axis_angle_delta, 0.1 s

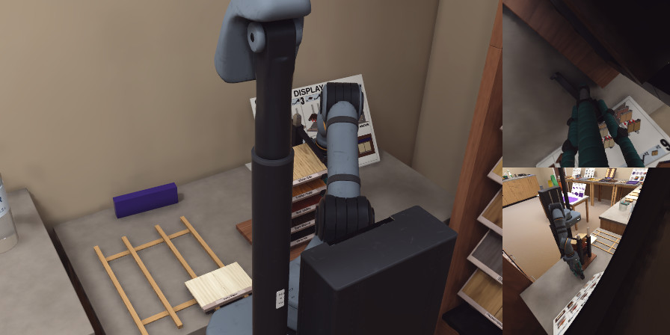R 576 -386 33, 24 -2 -97, 6 100 0, 50. Base. Camera -566 495 1037, 73 -43 -53, -51 -86 0

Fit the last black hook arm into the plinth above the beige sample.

position: 0.1 0.0 -0.2; gripper: 1.4
base: 0.0 0.0 0.0
